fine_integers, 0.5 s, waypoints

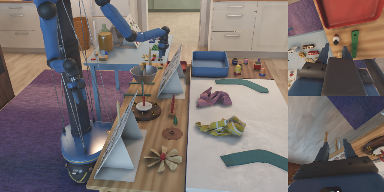R 386 -269 138, 30 0 -95, -1 100 0, 46. L 200 706 90, -14 -3 -99, 21 -98 0, 44. Base. Camera 1773 -1136 999, -62 63 -47, 73 69 -4
38594,-26878,13770,-72,28397,8,4614,20030,70570,8960,30976,3332,-2286,4419,0,0,0

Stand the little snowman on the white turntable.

38592,-26869,13759,-72,28396,5,4614,20093,70607,2106,31010,3343,-2256,4419,8,20,0
